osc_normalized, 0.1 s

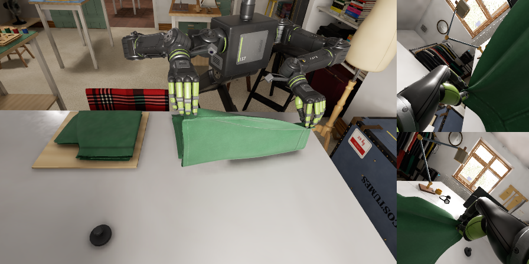R 484 -519 278, 51 -16 -85, 81 -26 53, 0, tips 18 34 123, 21 48 125, 4 45 124, -12 47 122, -27 49 109. L 567 -114 151, 51 -12 -85, -82 21 -53, 1, tips 16 -36 125, 22 -52 126, 5 -53 127, -13 -47 122, -28 -49 109. Base. Camera 908 -740 618, -66 37 -66, 47 88 3

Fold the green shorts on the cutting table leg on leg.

[0.055, -0.003, 0.002, 0.003, 0.001, 0.013, 1.00, 0.000, 0.000, 0.000, 0.000, 0.000, 0.000, 0.000, 0.000, 0.000, 0.000, 0.000, 0.000, 0.000, 0.000, 0.000, 0.031, 0.004, 0.002, -0.007, -0.010, 0.022, 1.00, 0.000, 0.000, 0.000, 0.000, 0.000, 0.000, 0.000, 0.000, 0.000, 0.000, 0.000, 0.000, 0.000, 0.000, 0.000, -0.026, 0.031, -0.014]
